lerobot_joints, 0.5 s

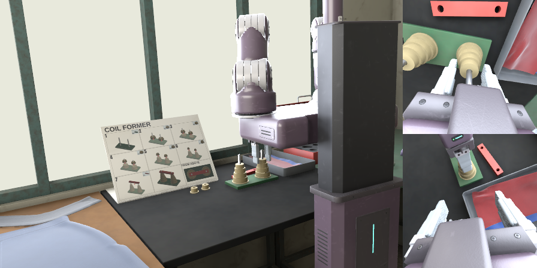R joints 26 50 6 127 -107 -42 -3, 338 -165 148, 6 68 -73, 99 -11 -2, 93. L joints -36 29 51 83 0 17 40, 347 -22 85, 1 -1 -100, 8 -100 1, 49. Torso joints 782. Base. Camera -832 747 460, 90 -39 -18, -41 -91 -7
{"right_j1.pos": 25.6, "right_j2.pos": 50.4, "right_j3.pos": 6.0, "right_j4.pos": 127.2, "right_j5.pos": -106.5, "right_j6.pos": -41.6, "right_j7.pos": -3.4, "right_grip.pos": 98, "left_j1.pos": -36.1, "left_j2.pos": 29.1, "left_j3.pos": 50.8, "left_j4.pos": 83.1, "left_j5.pos": 0.4, "left_j6.pos": 16.5, "left_j7.pos": 40.5, "left_grip.pos": 52, "t1.pos": 781.9, "forward.pos": 0.0, "left.pos": 0.0, "turn_left.pos": 0.0}

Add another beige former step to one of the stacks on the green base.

{"right_j1.pos": 25.6, "right_j2.pos": 50.3, "right_j3.pos": 6.0, "right_j4.pos": 127.2, "right_j5.pos": -106.5, "right_j6.pos": -41.6, "right_j7.pos": -3.5, "right_grip.pos": 98, "left_j1.pos": -36.1, "left_j2.pos": 28.5, "left_j3.pos": 50.7, "left_j4.pos": 83.5, "left_j5.pos": 0.5, "left_j6.pos": 16.8, "left_j7.pos": 40.5, "left_grip.pos": 52, "t1.pos": 782.0, "forward.pos": 0.0, "left.pos": 0.0, "turn_left.pos": 0.0}
